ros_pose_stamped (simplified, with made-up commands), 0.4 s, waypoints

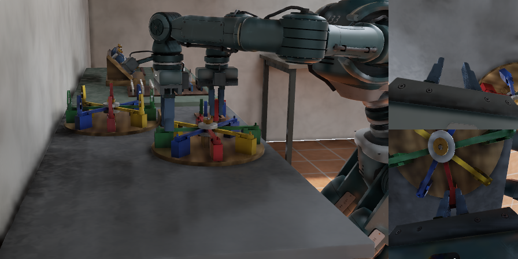R 415 4 136, 0 -1 -100, -98 -22 0, 12. L 520 303 171, 1 0 -100, 24 -97 0, 40. Base. Camera 406 1376 427, 5 -97 -24, -100 -5 0
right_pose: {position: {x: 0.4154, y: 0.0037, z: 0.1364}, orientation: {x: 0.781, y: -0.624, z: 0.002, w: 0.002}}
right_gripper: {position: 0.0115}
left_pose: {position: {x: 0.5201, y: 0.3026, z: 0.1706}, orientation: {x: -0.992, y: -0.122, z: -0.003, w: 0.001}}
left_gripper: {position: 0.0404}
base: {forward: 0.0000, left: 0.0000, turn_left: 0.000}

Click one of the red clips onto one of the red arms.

right_pose: {position: {x: 0.4084, y: 0.0614, z: 0.1144}, orientation: {x: 0.781, y: -0.625, z: 0.002, w: 0.001}}
right_gripper: {position: 0.0000}
left_pose: {position: {x: 0.5192, y: 0.3032, z: 0.1706}, orientation: {x: -0.993, y: -0.118, z: -0.003, w: 0.001}}
